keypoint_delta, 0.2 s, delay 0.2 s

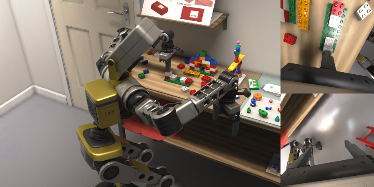R 273 915 1118, 0 100 0, 45 0 -89, 110. L 84 1005 1750, 0 100 0, -54 0 -84, 0. Base. Camera 1074, -4 55 83, 100 8 0

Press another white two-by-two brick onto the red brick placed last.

R501501501500499500500499500 L501500500496500496501500504 B500500500
